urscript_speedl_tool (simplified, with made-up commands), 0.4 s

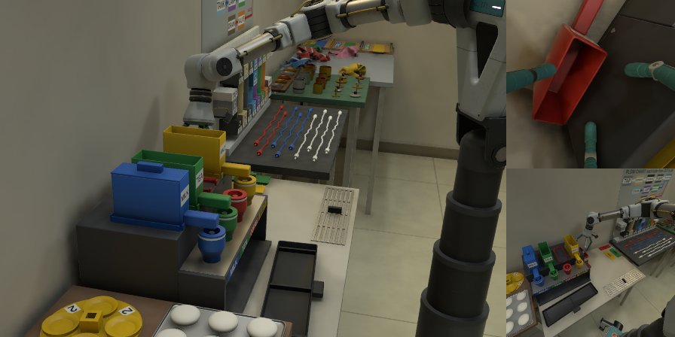R -134 600 1401, -4 94 -33, -14 -34 -93, 91, tips 0 -52 199, 45 26 199, -45 26 199. Base. Camera 742, 1 37 93, 100 -3 0

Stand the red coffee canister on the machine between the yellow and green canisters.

speedl(in_tool([0.001, -0.010, 0.025, 0.00, 0.00, 0.00]), a=5)
rq_move(121)
set_thumb([0.000, 0.000, 0.000])
set_index([0.000, 0.000, 0.000])
set_middle([0.000, 0.000, 0.000])
set_base([0.000, 0.000, 0.000])
